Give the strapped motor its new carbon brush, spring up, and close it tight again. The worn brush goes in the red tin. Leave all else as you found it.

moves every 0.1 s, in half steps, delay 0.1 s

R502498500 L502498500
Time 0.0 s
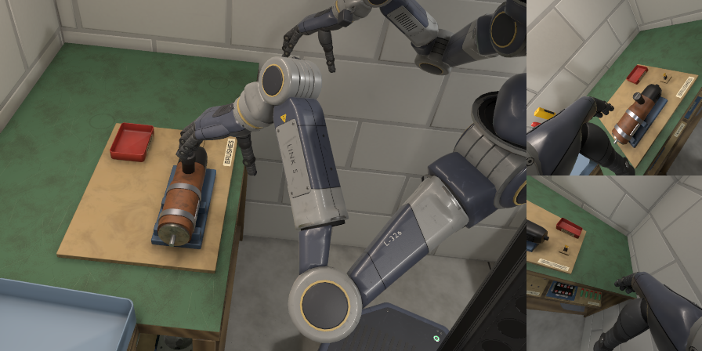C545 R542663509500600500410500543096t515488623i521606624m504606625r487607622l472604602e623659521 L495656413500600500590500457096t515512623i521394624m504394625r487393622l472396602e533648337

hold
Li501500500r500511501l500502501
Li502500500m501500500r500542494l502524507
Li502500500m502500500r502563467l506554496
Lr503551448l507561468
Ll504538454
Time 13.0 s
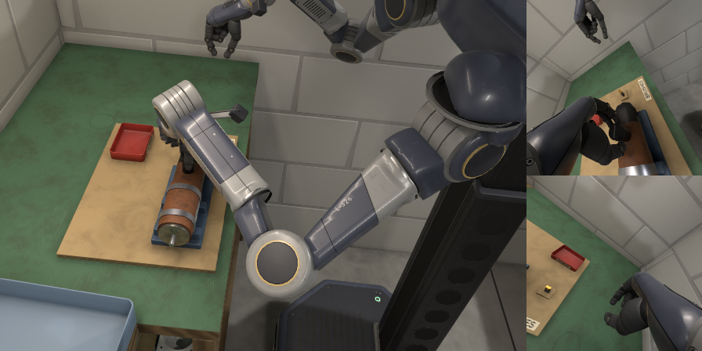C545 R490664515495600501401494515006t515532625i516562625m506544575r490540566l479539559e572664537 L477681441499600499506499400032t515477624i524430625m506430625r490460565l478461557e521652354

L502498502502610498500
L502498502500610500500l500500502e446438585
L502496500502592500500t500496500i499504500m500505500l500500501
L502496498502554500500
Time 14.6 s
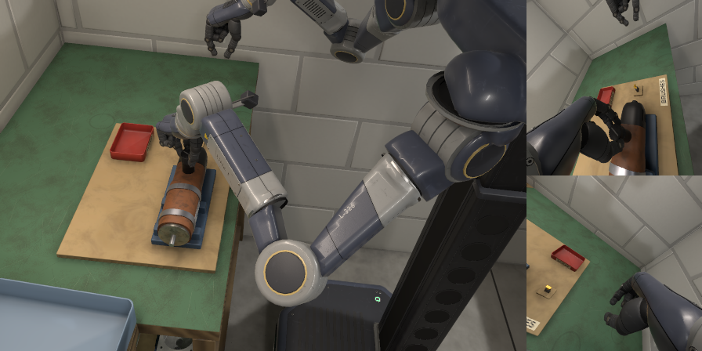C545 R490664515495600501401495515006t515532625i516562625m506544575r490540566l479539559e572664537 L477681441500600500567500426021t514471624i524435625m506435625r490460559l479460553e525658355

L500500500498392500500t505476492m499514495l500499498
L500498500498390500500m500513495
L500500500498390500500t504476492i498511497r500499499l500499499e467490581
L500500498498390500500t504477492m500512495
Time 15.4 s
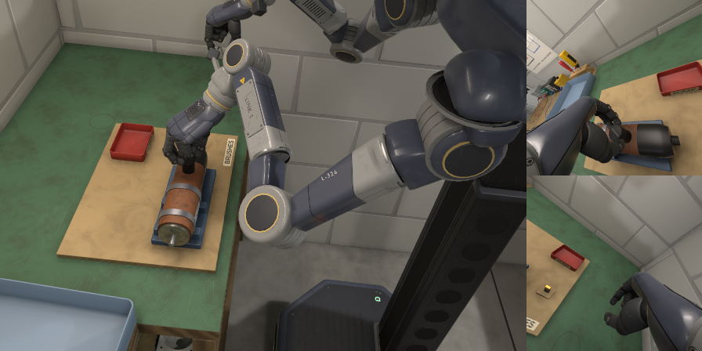C545 R490664515495600501401495515006t515532625i516562625m506544575r490540566l479539559e572664537 L477681441500600500591500541022t515472624i524436625m506435625r490458556l478458551e519658380

hold
L502500498500498500500t503486496i499506498m500507497r500499500
L502498500500492500500t500497500i500501500m500502500r501500500
L502498500500504500500t500501500i500499500m500499500
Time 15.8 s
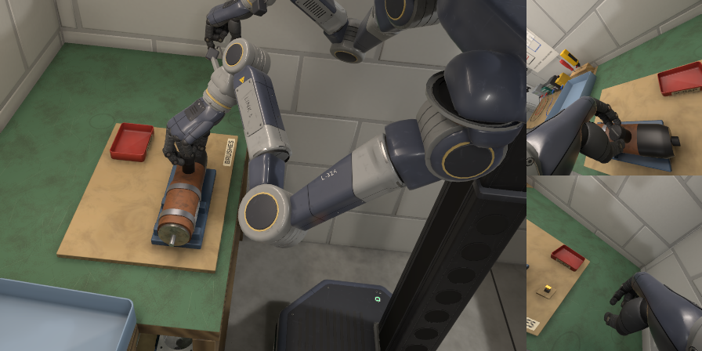C545 R490664515495600501401494515006t515532625i516562625m506544575r490540566l479539559e572664537 L477681441500600500590500543022t515473624i524435625m506435625r490457556l478458551e519658381

L502500500500550500500t500502500i500498500m500498500
L502500500500592500500t501503500i500497500m500497500e514508416
L504498497500608500500t500503500i500496500m500496500
L504500497500610500500i500498500e523500409
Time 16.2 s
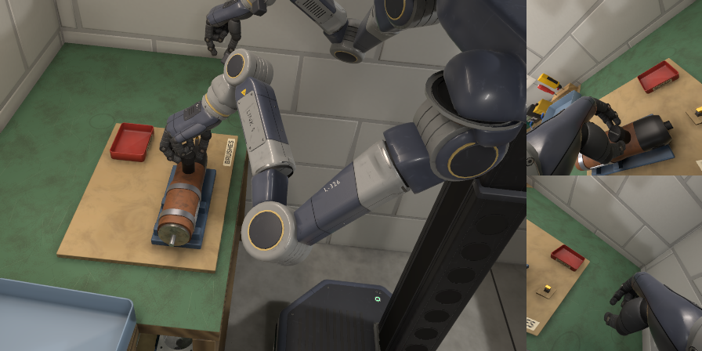C545 R490664515495600501401495515006t515532625i516562625m506544575r490540566l479539559e572664537 L477681441500600499600500499029t515476624i524432625m506432626r491457556l478458551e520658373

L504500497500610500500t500501500i500499500r500502504l500501503
L502498498502610500500i500499500r499501504
L502498498502606500500r500502504l501502506
L502498498502602500500i499499500r500501505
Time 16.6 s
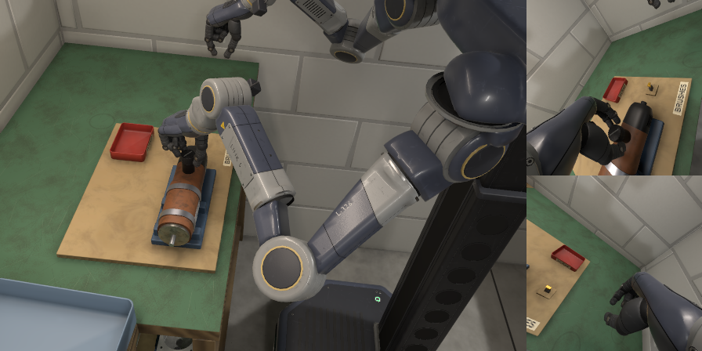C545 R490664515495600501401494515006t515532625i516562625m506544575r490540566l479539559e572664537 L477681441500600499568499426032t515477624i524430625m506429626r490459559l478459554e524657356

L502498498502600498500l500500503
L500498498502602498500t500499500r500500504l500500502
L502498500502604500500l500500502
L502498502502608500500e451452557
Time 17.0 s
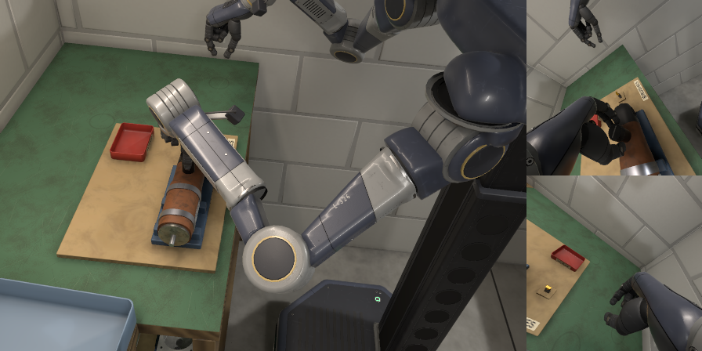C545 R490664515495600501401494515006t515532625i516562625m506544575r490540566l479539559e572664537 L477681441500600499498499400032t515477624i523430625m506429626r491460564l478460558e520651355

L502498500502610500500r500500501
L502496500500608500500t500497500i500502500m500503500
L502496502500578500500t500495500i500504500m500506500
L502498500500540500500t500495500i500504500
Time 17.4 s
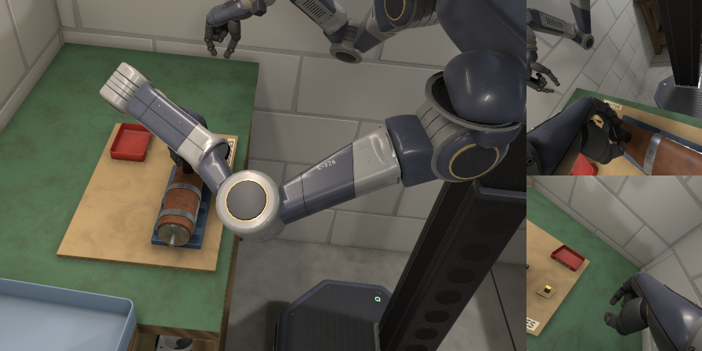C545 R490664515495600501401494515006t515532625i516562625m506544575r490540566l479539559e572664537 L477681441500600500428500431030t515476625i523431625m506431626r491460566l479461559e510640370

L504500497500510500500t500500499i500504500m500504500
L504498497500490500500t500495499i500501500m500502499
L502500498500454500500t501483496i499506499m500507497r500500498l500500499e513518457
L502500498498416500500t503472491i499511497m500512495r500500497l500500497
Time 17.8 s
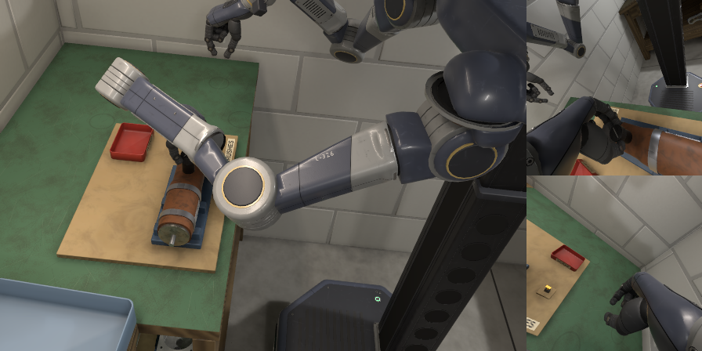C545 R490664515495600501401494515006t515532625i516562625m506544575r490540566l479539559e572664537 L477681441500600500426500432025t515474624i523434625m506436625r491460566l479461559e508638374

L504500497500396500500t504468488i498513495m500514493l501500497
L506500497502392502500t505468488i498514495m499515494r500500497e550548424
L506498497500394502500t506469488i498514495r500500497l501499498
L506498499500396500500m499515494l500500498e545546468
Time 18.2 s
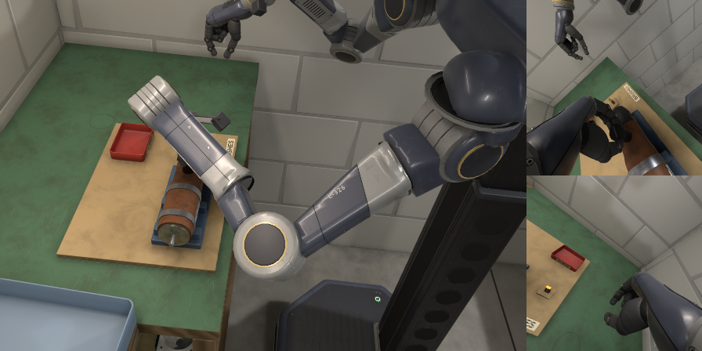C545 R490664515495600501401495515006t515532625i516562625m506544575r490540566l479539559e572664537 L477681441499600499493499400021t512471624i523435625m506436625r491460562l479460556e516647358

L504500501502396500500t507472490i498514496m500514494r499500497l500500498e540554495
L504498501500396500500t507474490i498513496m500513494l500500498
L504498501500394500500t507475492i498512497m500512495r500499497l500499498
L505500503500392502500t507478493i498511497m500511496r500499498l500499498
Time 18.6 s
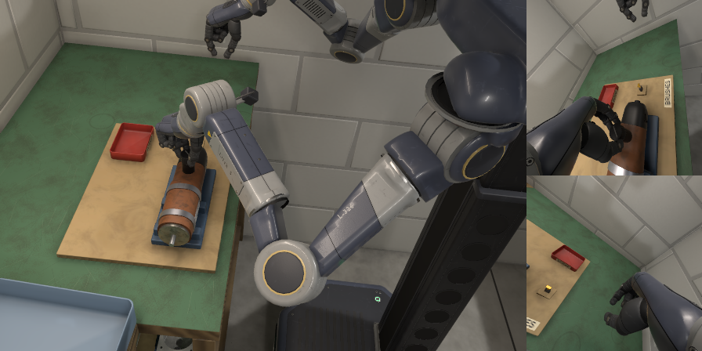C545 R490664515495600501401495515006t515532625i516562625m506544575r490540566l479539559e572664537 L477681441501600499565499424021t513471624i524435625m505437625r490460559l479460553e524656354

L505498503498392502500t506479493i499510497m501510496l500499498
L505500503498390500500t506481494m501509496r500499499e473500580
L503500504498390500500t505482495i499509498m500509497l500499499e467484587
L503498504498392500500t505483496m500509497
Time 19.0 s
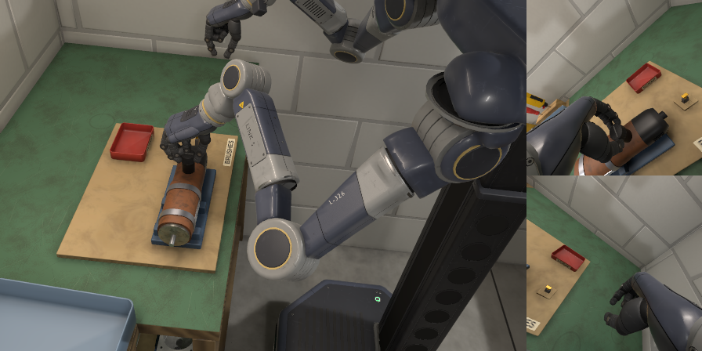C545 R490664514495600501401494515006t515532625i516562625m506544575r490540566l479539559e572664537 L477681441501600500600499506022t514472624i524435625m506436625r490459557l478459551e521659371

L503498504498416502500t502491498i499504499m500504499
L503498504498454502500t500499500i500499500m500499500r500501500l500501500
L502498502498510500500t500501500i500498500m500499500e495494493
L500500502500568500500t501503500i500497500m500498500
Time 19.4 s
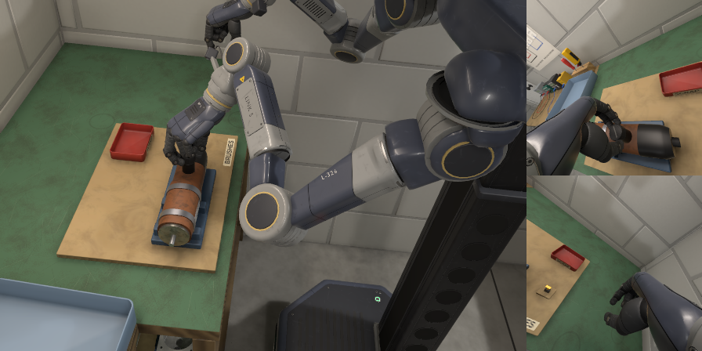C545 R490664515495600501401495515006t515532625i516562625m506544575r490540566l479539559e572664537 L477681441500600500592500538025t512473625i524433626m506434626r490459557l478459551e519657380

L500500500500602500500t502504499i500497499m500497499
L504498497500610500500m500497499e522502405
L503498495500610500500i500499500
L501498496500610500500t500501500m500498500r500501502l501501503
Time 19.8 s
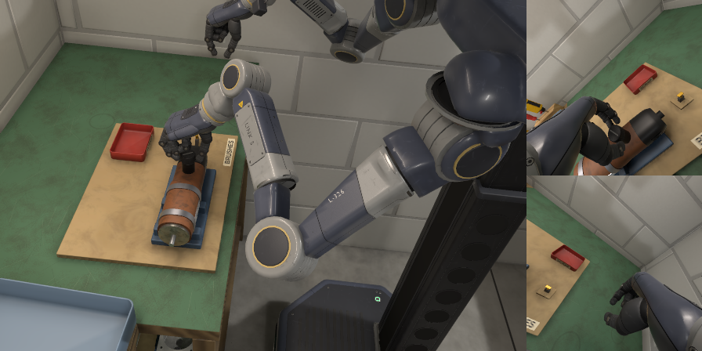C545 R490664515495600501401494515006t515532625i516562625m506544575r490540566l479539559e572664537 L477681441500600499596499471031t514477624i524430625m506431625r490460557l478459551e522658366

L502500498500608500500r500499505
L500498498502604500500t501500501r500500505l501502504
L500498498502602500500r500501504l500501505
L500498498502600500500r500501503
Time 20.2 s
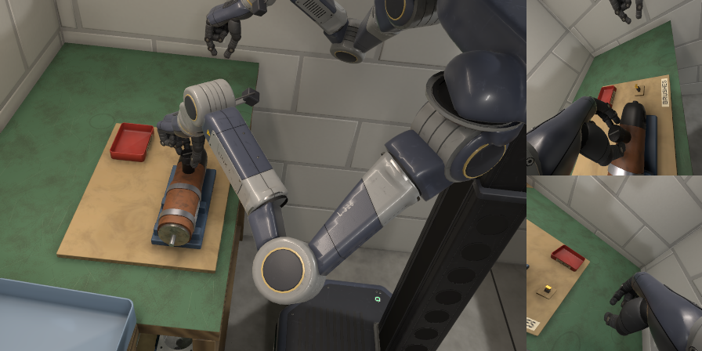C545 R490664515495600501401494515006t515532625i516562625m506544575r490540566l479539559e572664537 L477681441500600499537499407032t515477624i524430625m506430625r491460562l479461556e522653353

L502498498502602500500
L502498500500606500500r500500502l501500502e453454545
L502498500500610500500
L500498500500610500500i500499500r500500502l500500501
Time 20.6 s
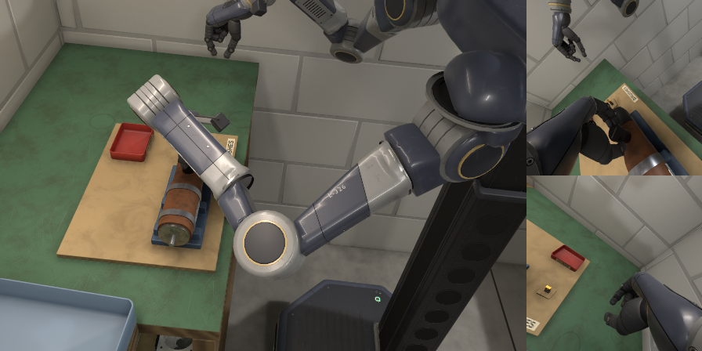C545 R490664515495600501401494515006t515532625i516562625m506544575r490540566l479539559e572664537 L477681441499600499470499405032t515477625i524430625m506429625r491461564l479461559e516647358

L502498500502598500500t500494500i500505500m500505500r499499501
L504498499502562500500
L504498497500526500500t500494500i500505500m500505500
L504498497498502500500t500496499i500501500m500501500
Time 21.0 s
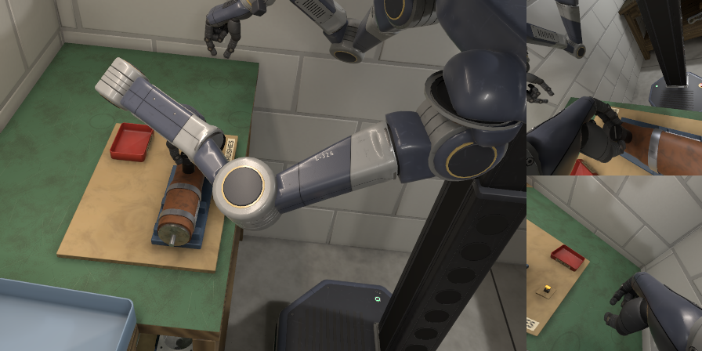C545 R490664515495600501401495515006t515532625i516562625m506544575r490540566l479539559e572664537 L477681441500600501422500437026t515474625i524434625m506434625r490460566l478461560e508638374

L502500498498480500500t501485496i499506498m500505498r500500499l501499499e503504485
L502500498500440500500t502474490i498511496m500510495r500500497l501500497
L504500499500406500500t504469488i498514495m500513494l501500497e536546418
L504498499500392502500r500500497l501500497
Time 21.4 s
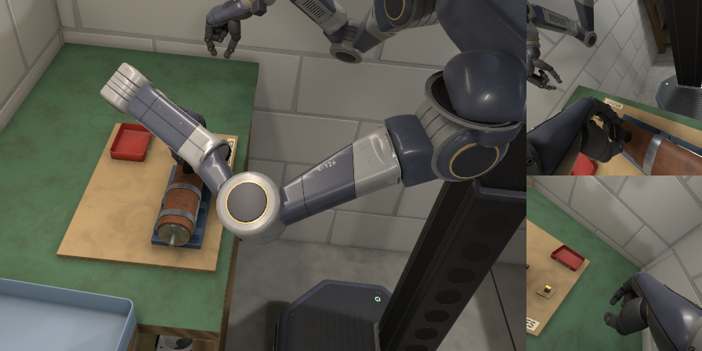C545 R490664515495600501401495515006t515532625i516562625m506544575r490540566l479539559e572664537 L477681441500600499453499412021t515472624i524435625m506436624r490460563l479461557e512643364

L504498499500392502500t504470488i498515495m499513495r500500497l501499497
L504498499502394500500
L504498501502396500500r500499497l500500498e543546476
L502498502500396502500r500499497l500500498
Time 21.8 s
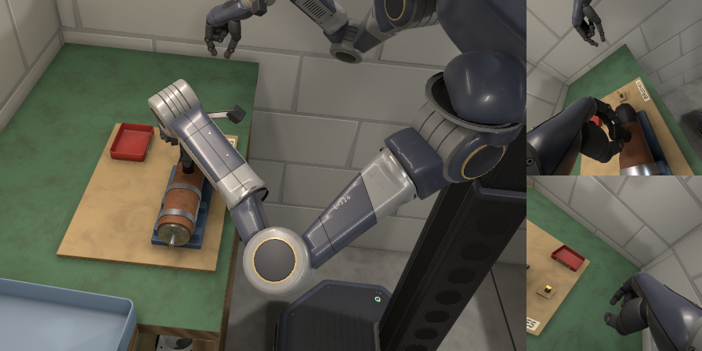C545 R490664515495600501401495515006t515532625i516562625m506544575r490540566l479539559e572664537 L477681441500600500521500402020t514471624i525436625m505435624r490460560l479460554e520650354

L502498502500396502500t506471489l500500498
L502498502500394500500t506472490i497514496m500512495r500499498l500499498
L502498502498392500500t506473490i497513496r500499498
L502498502498390500500t505474491m500511496l500499499
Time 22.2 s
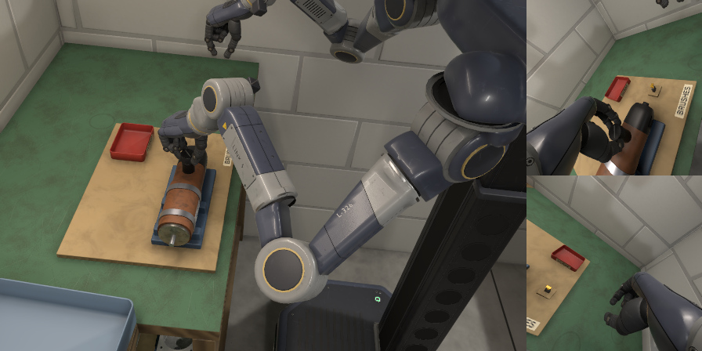C545 R490664515495600501401495515006t515532625i516562625m506544575r490540566l479539559e572664537 L477681441501600500584500446021t514471624i524435625m505435624r490459557l479460552e525658356

L502498502498390500500t505476492i498512496r500499499l500499499e470494584
L500498502498390500500t505477492m500510496
L500498500496398501500r499499499e474482594
L502498500496436501500t505478493i498511497m500509497
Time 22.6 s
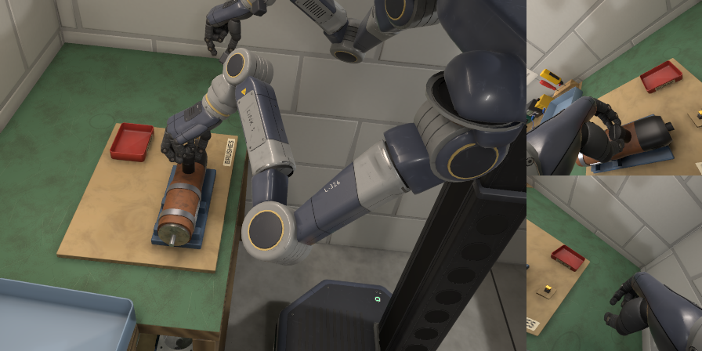C545 R490664515495600501401494515006t515532625i516562625m506544575r490540566l479539559e572664537 L477681441501600501597499524021t514471624i524436625m505435625r490458556l478458551e520659373

Lt505477493
L502498500498496500500t505476492m500510496r500499500
Lt505477492
Lt504479493m500509496
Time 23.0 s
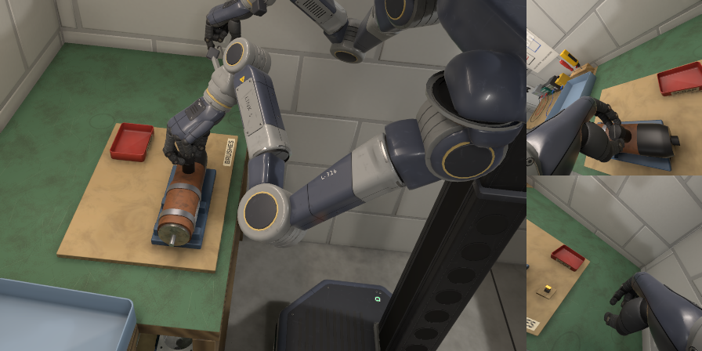C545 R490664515495600501401494515006t515532625i516562625m506544575r490540566l479539559e572664537 L477681441500600500591500542021t515471624i524435625m505435625r490457556l478458551e519657381

Lt503484495i498509497m500507497
L502498500500494500500t501495499i499503499m500502499
L502498500500498500500t500501500i500499500m500499500
L502498500498538500500t500502500i500498500m500498500
